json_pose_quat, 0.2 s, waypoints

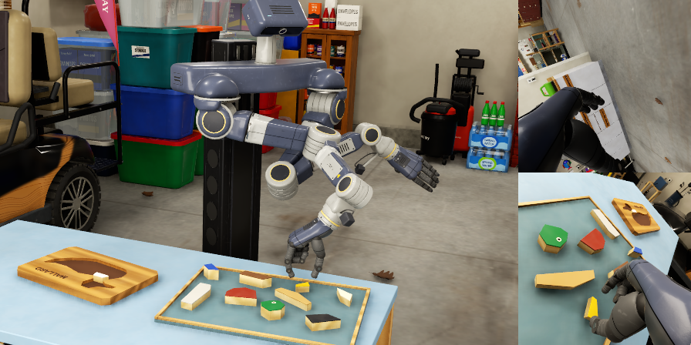R 477 -227 58, 0 0 -100, -62 -78 0, 24, tips 15 19 124, 15 74 125, 6 44 74, -10 41 66, -22 40 59. L 307 410 165, -18 84 -50, -96 -3 29, 96, tips 15 12 123, 21 -106 124, 4 -106 125, -13 -107 122, -28 -104 102. Base. Camera 1587 -1288 706, -75 61 -25, 63 78 3
{"right": {"position": [0.477, -0.227, 0.058], "rotation": [0.002, 0.944, -0.330, 0.001], "gripper": 0.024, "thumb": [0.015, 0.019, 0.124], "index": [0.015, 0.074, 0.125], "middle": [0.006, 0.044, 0.074], "ring": [-0.010, 0.041, 0.066], "little": [-0.022, 0.040, 0.059]}, "left": {"position": [0.307, 0.410, 0.165], "rotation": [0.241, -0.572, 0.652, 0.436], "gripper": 0.096, "thumb": [0.015, 0.012, 0.123], "index": [0.021, -0.106, 0.124], "middle": [0.004, -0.106, 0.125], "ring": [-0.013, -0.107, 0.122], "little": [-0.028, -0.104, 0.102]}, "base": [0.000, 0.000, 0.000]}

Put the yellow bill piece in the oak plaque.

{"right": {"position": [0.479, -0.225, 0.057], "rotation": [0.001, 0.945, -0.326, 0.002], "thumb": [0.016, 0.020, 0.124], "little": [-0.021, 0.040, 0.059]}}
